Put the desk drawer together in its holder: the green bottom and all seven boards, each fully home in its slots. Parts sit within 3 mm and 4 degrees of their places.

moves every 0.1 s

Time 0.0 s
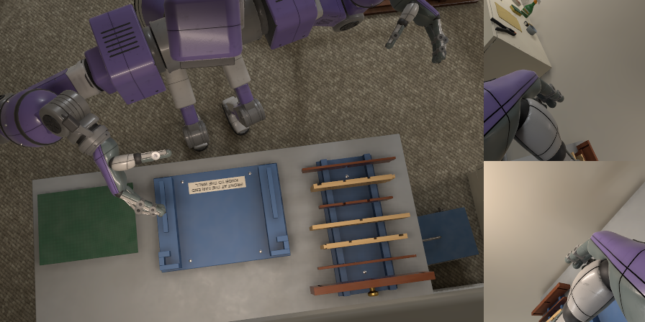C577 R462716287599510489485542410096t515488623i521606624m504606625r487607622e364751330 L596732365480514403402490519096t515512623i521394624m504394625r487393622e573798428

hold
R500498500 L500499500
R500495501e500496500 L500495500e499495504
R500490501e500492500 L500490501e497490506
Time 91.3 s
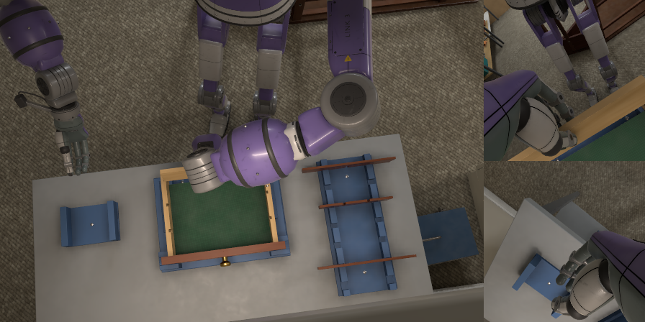C577 R397770304512520403488597519016t515531625i522562625m504562625r488563622e375701406 L485762306503597477512476404004t516465624i526446625m504446625r488446622e547684314

L500501501501500500500
L500501501502500500500
L500500500503500501500
L500500499505500501500
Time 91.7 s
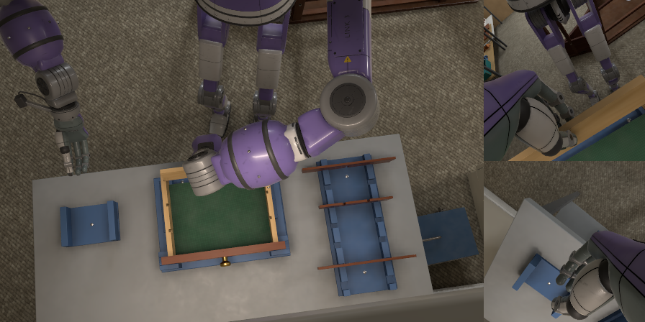C577 R397770304512520403488597519016t515531625i522562625m504562625r488563622e375701406 L485762306502598480513480403004t516465624i526446625m504446625r488446622e547685315

L501501497507500500500
L501501495508500501500
L500502495508500501500
L500502496506500501500
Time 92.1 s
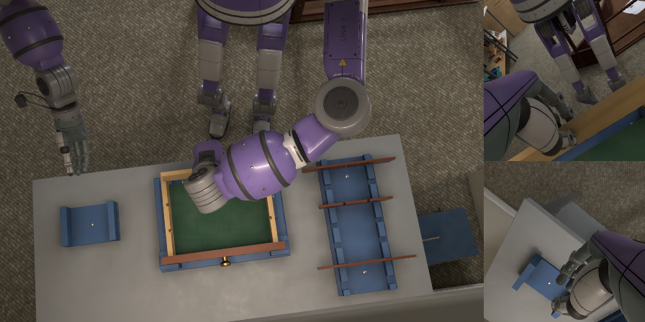C577 R397770304512521403488597519016t515531625i522562625m504562625r488563622e375701406 L485763304501600492513492401004t516465624i526446625m504446625r488446622e544689315

L500502498503500501500
L500501499501500500500
hold
hold
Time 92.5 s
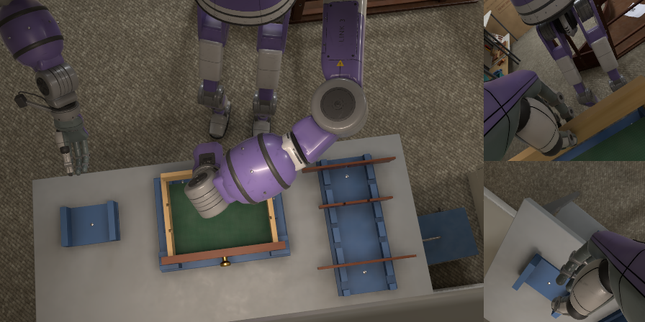C577 R397770304512520403488597519016t515531625i522562625m504562625r488563622e375701406 L485764304501600494513494401004t516465624i526446625m504446625r488446622e543690315

L500502500
L500504500
L500509500
L500512500e496504500
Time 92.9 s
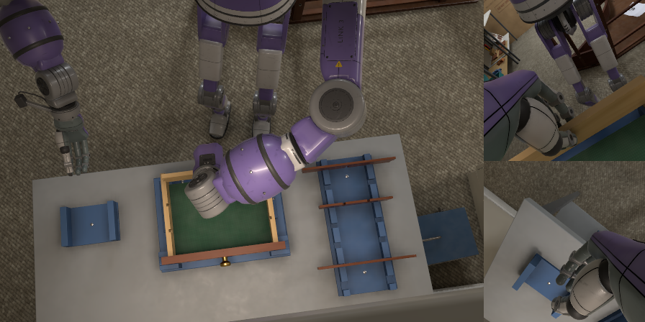C577 R397770304512520403488597519016t515531625i522562625m504562625r488563622e375701406 L485767304501600494513493401004t516465624i526446625m504446625r488446622e543691315

L500515500
L500514500
L501513501
L500511500
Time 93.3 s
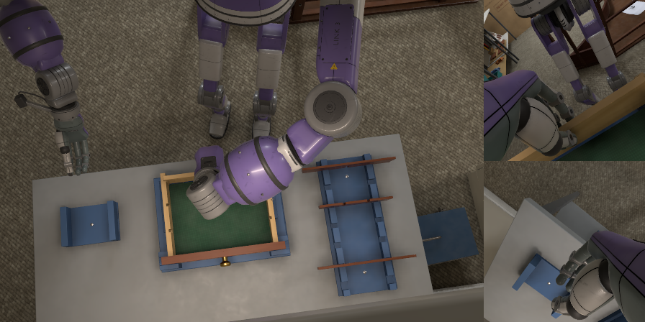C577 R397770304512520403488597519016t515531625i522562625m504562625r488563622e375701406 L485773304501600494513493401004t516465624i526446625m504446625r488446622e541694316

L500508500
L500506501
L500503501
L500502500
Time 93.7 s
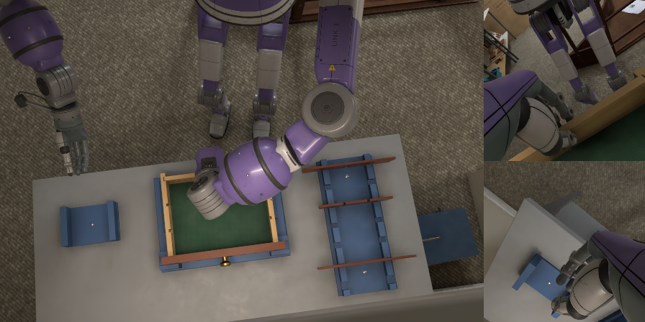C577 R397770304512520403488597519016t515531625i522562625m504562625r488563622e375701406 L485775304501600493513493401004t516465624i526446625m504446625r488446622e541696316

hold
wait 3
L500499500
L500498500501501500500
hold
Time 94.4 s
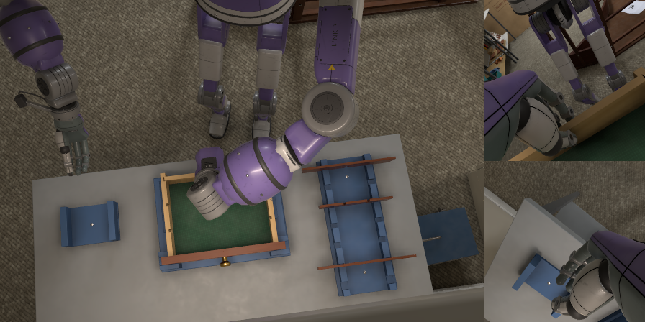C577 R397770304512520403488597519016t515531625i522562625m504562625r488563622e375701406 L485775304501600494513494401004t516465624i526446625m504446625r488446622e540696316

L500500500500500500500
L500500500
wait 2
Lt502482494i497508497m500505498r500503499
L500499500t500499500i500501500m500501500r500501500
Lt500501500i500499500m500499500r500499500
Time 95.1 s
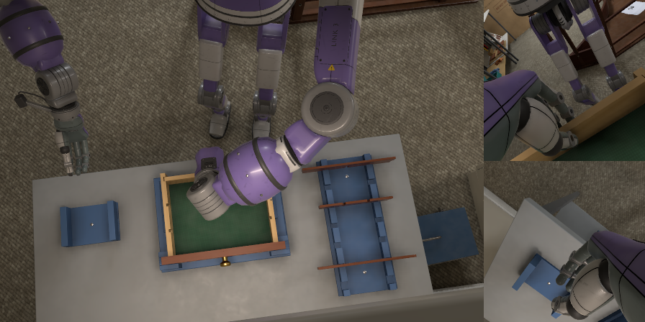C577 R397770304512520403488597519016t515531625i522562625m504562625r488563622e375701406 L485775304501600494512494401007t516467625i527446625m504445625r488446622e540696316

Lt500501500i500498500m500498500r500498500
Lt500501499m500497499r500497500
L500499500i500497500m500496500r500496500
L500497500t499506499i499491500m500491500r500492500
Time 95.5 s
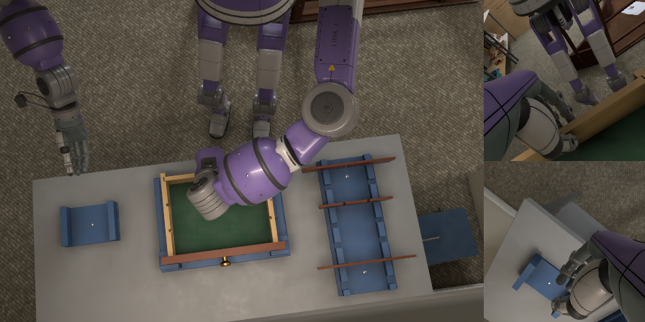C577 R397770304512520403488597519016t515531625i522562625m504562625r488563622e375701406 L485774304501600494512494401012t516469624i527442625m504441625r488442622e540696316

L501494500500499500500t499507500i498490500m500491501r500491500
L503487500499496501500t499504500i496492500r500492500
L507482499498491502500m500497500e522485497
L513482498497485503500i497499500e534483498
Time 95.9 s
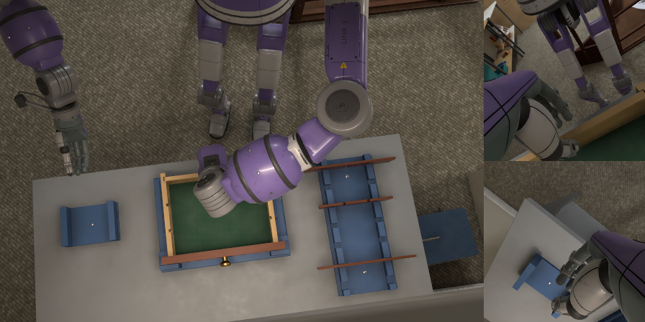C577 R397770304512520403488597519016t515531625i522562625m504562625r488563622e375701406 L487768304500600491522492403026t515474624i523433625m504433625r488433622e546692316

L517484497497480505500e544486501
L521489497496476506500
L523493496495474507500
L523495496495474507500
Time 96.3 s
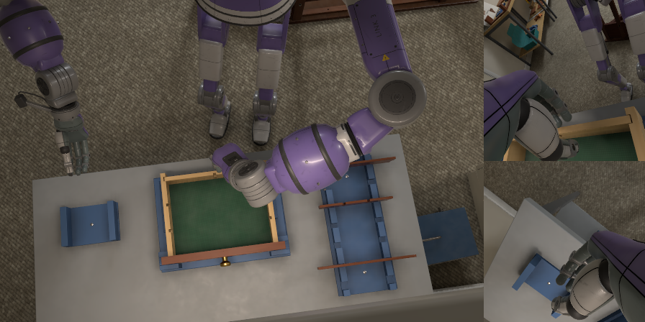C577 R397770304512520403488597519016t515531625i522562625m504562625r488563622e375701406 L496764302495599483556489418026t515474624i521433625m504433625r488432622e567687318

L523496496495474507500
L524497496495474508500e545492520
L524497497495475508500
L525497496496474507500
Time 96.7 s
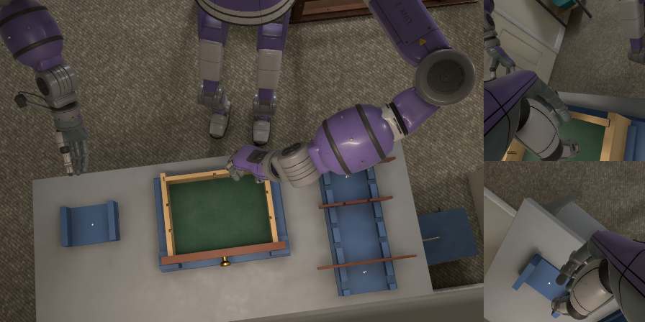C577 R397770304512520403488597519016t515531625i522562625m504562625r488563622e375701406 L507762300493596473585491448026t515474624i521433625m504433625r488432622e587684327

L526497495497473507500
L528497495498473507500
L529498495499474507500
L530498494500474507500
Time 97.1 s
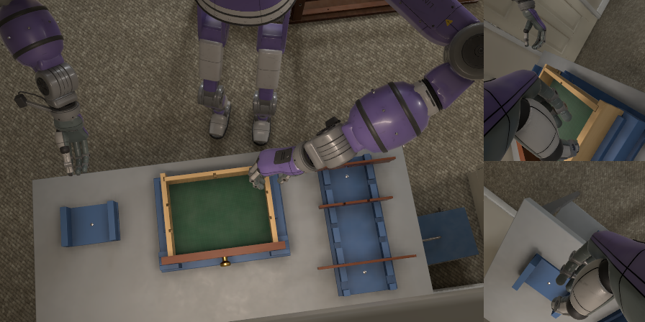C577 R397770304512520403488597519016t515531625i522562625m504562625r488563622e375701406 L519761297495595468599501486026t515474624i521433625m504433625r488432622e601683339

L530498494500473507500
L529500494501473506500
L529501494501474506500
L529501493502474506500
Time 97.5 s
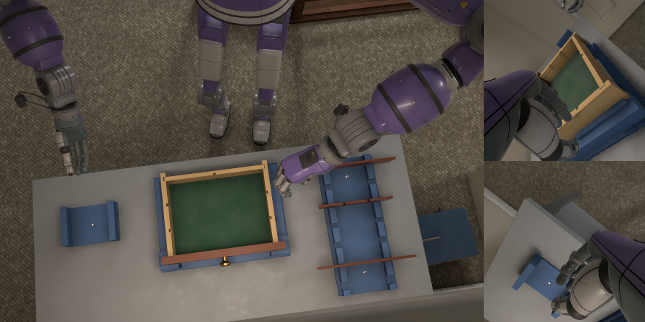C577 R397770304512520403488597519016t515531625i522562625m504562625r488563622e375701406 L532761295499595468596510526026t515474624i521433625m504433625r488432622e611684351

L530502493502472506500
L530502493502472506500
L530502493503473506500
L529503493504473506500
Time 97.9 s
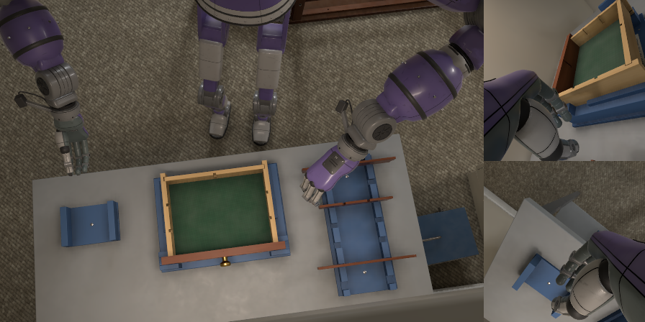C577 R397770304512520403488597519016t515531625i522562625m504562625r488563622e375701406 L546762292502596473576516563026t515474624i521433625m504433625r488432622e616687361

L527503493505473505500
L525504493506473505500
L525504493507473505500
L525504494507474504500
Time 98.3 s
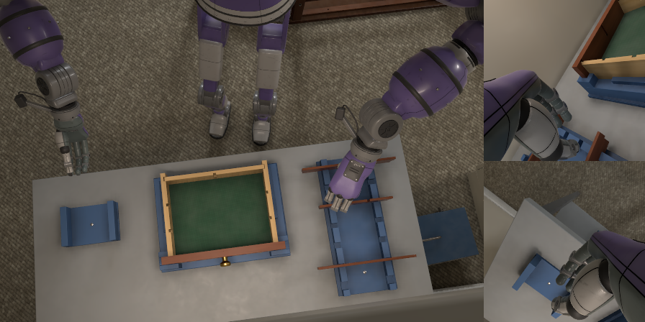C577 R397770304512520403488597519016t515531625i522562625m504562625r488563622e375701406 L557763290504599484543513589026t515474624i521433625m504433625r488432622e617687364

L525505494507474504500
L523507494507475504500
L521509494506476504500
L517515495505480503500e496504492
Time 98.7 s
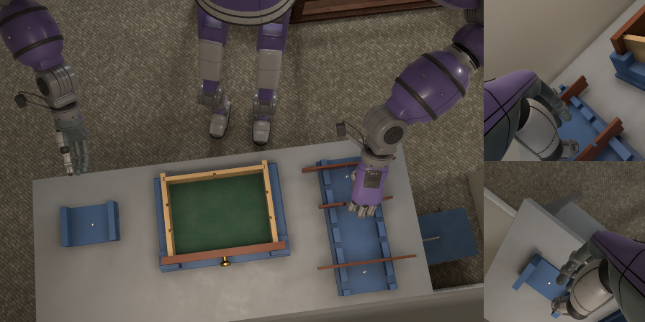C577 R397770304512520403488597519016t515531625i522562625m504562625r488563622e375701406 L567767288501600494507505600026t515474624i521433625m504433625r488432622e617688364

L512523497505483502500e494506488
L508526497503487501500
L505526499502490500500
L503521500502493500500
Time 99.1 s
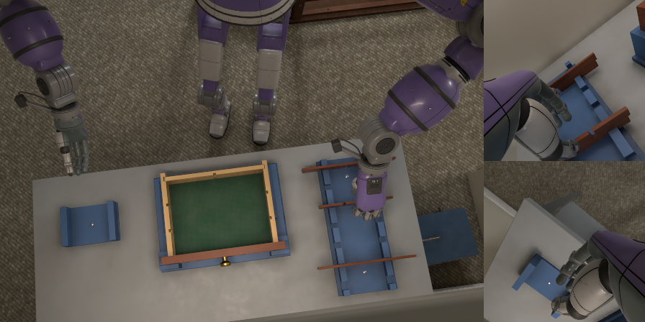C577 R397770304512521403488597519016t515531625i522562625m504562625r488563622e375701406 L570777287500600499490501599026t515474624i521433625m504433625r488432622e614691359

L501512499501496500500
L500506500
hold
hold
L500503500
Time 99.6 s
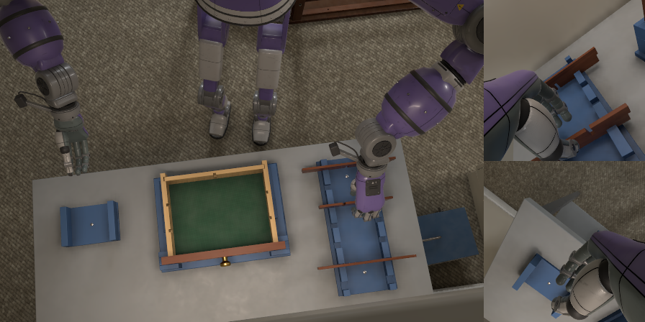C577 R397770304512520403488597519016t515531625i522562625m504562625r488563622e375701406 L570780287500600500486500599026t515474624i521433625m504433625r488432622e613693357

L500508500
L500515500
L500519500
L500515500499500500500
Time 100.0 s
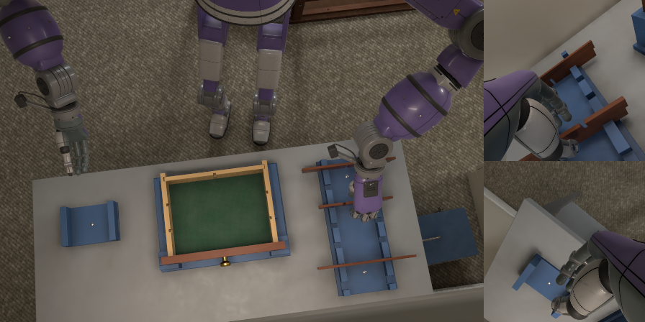C577 R397770304512520403488597519016t515531625i522562625m504562625r488563622e375701406 L570786287500600500486500599026t515474624i521433625m504433625r488432622e611696356

L500510500
L500505500
hold
hold
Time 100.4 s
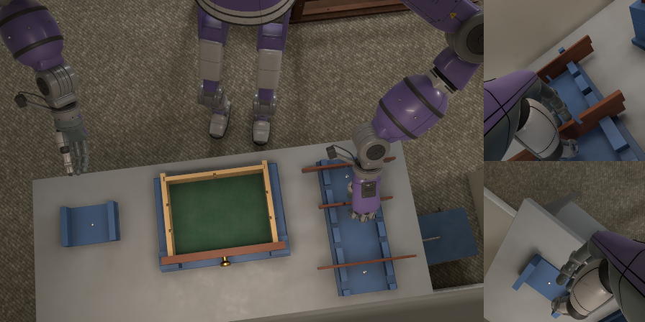C577 R397770304512520403488597519016t515531625i522562625m504562625r488563622e375701406 L570789287500600500486501599026t515474624i521433625m504433625r488432622e611698356

hold
Lt500495500i500504500m500505500r500505500
hold
Li500504500m500505500r500505500
Lt500496500i500504500m500505500r500505500
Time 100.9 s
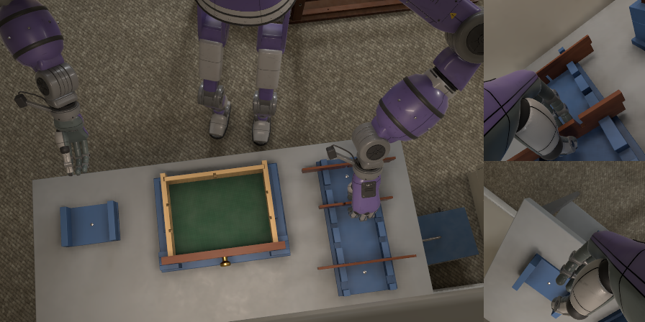C577 R397770304512520403488597519016t515531625i522562625m504562625r488563622e375701406 L570789287500600500486500599016t515469624i521437625m504438625r488438622e611698356

Li500504500m500505500r500505500
Lt500496500i500505500m500505500r500506500
Lt500496500i500505500m500505500r500506500
Lt500496500i500505500m500505500r500506500
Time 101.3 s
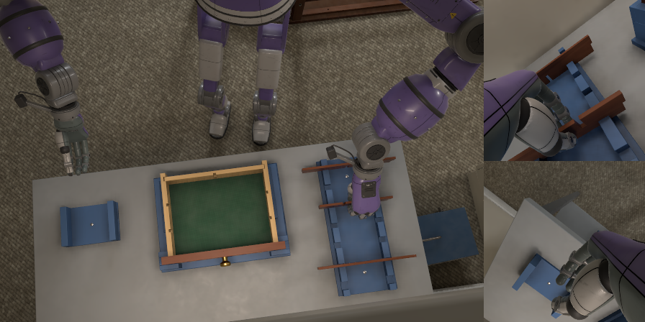C577 R397770304512520403488597519016t515531625i522562625m504562625r488563622e375701406 L570789287500600500486501599006t515465624i521443625m504445625r487445622e611698356

Lt500496500i500505500m500505500r500505500
Lt500501500i500505500m501500500r500501499
Lt500495498i499502499m500502499r500502499
Lt501485495i499505497m500504498r500503499
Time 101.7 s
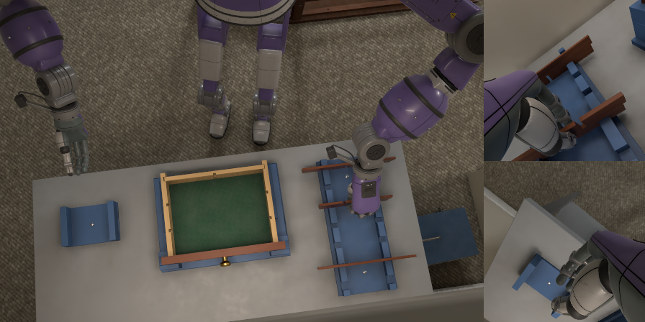C577 R397770304512520403488597519016t515531625i522562625m504562625r488563622e375701406 L570789287500600500486501599003t515465624i521447625m504446625r487447622e611698356

Lt502477491i499509495m500506497
Lt502477490i499511495m501507496r501504498
Lt502478491r501505498
hold
hold
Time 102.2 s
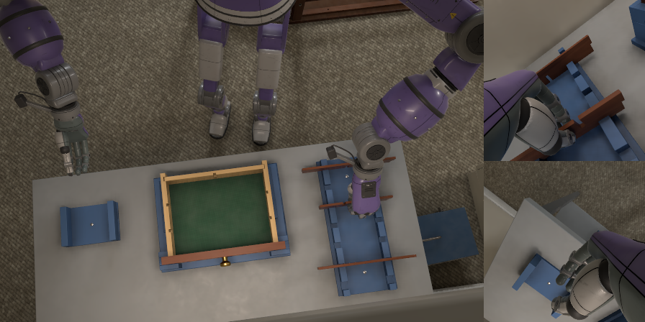C577 R397770304512520403488597519016t515531625i522562625m504562625r488563622e375701406 L570789287500600499487501599001t516462624i520447625m504447625r487447622e611698356

Lt504479492
hold
hold
Lt503479492
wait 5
L500497500
L500493500
L500485500
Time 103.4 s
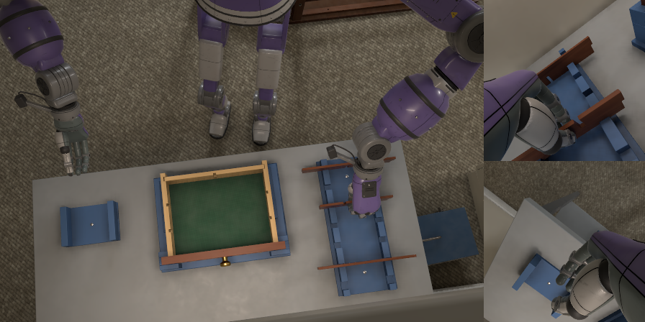C577 R397770304512520403488597519016t515531625i522562625m504562625r488563622e375701406 L570788287500600500487500599001t515462624i520447625m504447625r487447622e611697356

L500476500
L500466500
L500459500i500509497
L500457500t501480492
